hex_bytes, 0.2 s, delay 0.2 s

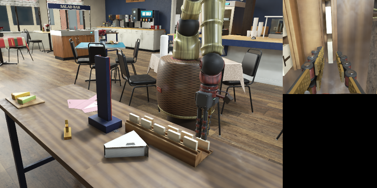R 257 426 786, 0 100 1, 70 -1 72, 26. Base. Camera 511, 0 32 95, 100 -1 0

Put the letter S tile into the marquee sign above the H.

80380487C800800800E48800800800
